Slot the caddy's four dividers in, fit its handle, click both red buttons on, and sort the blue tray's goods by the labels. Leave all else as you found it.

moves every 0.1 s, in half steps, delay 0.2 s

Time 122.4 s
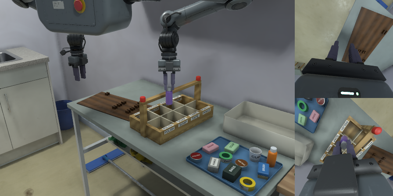C524 R518607517499598479400500504020e577508502 L402615582500600500551501586034e340508598

R532500507 B488512500
R530498508 B489512500
R530498508 B489511500
R530500508 B490511500
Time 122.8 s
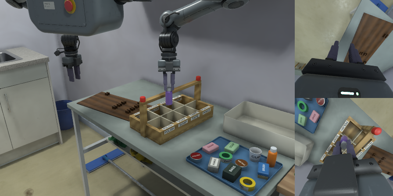C524 R518607517499598479400500504020e572507495 L395615580500600500551501586034e333508597

R529500504 B490511500
R528500507 B490511500
R526500508 B490510500
R525500506 B491509500
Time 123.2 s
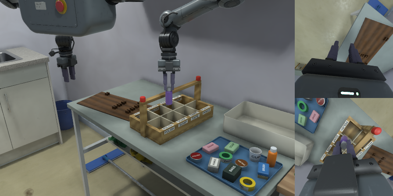C524 R518607517499598479400500504020e567505489 L389615579500600500551500586034e326508595

R523500507 B492509500
R520500506 B493508500
R518500505 B493507500
R517498503 B494506499
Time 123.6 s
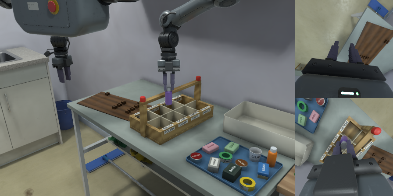C524 R518607517499598479400500504020e562505486 L383615578500600500551500586034e321508594

R514498502 B495506499
R512500503 B496505500
R508500503 B497503501
R507500501 B498502500
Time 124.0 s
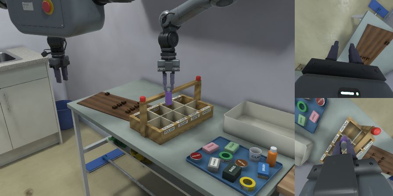C524 R518607517499598479400500504020e559504483 L380615577500600500551500586034e318508593

B498502500
hold
hold
hold
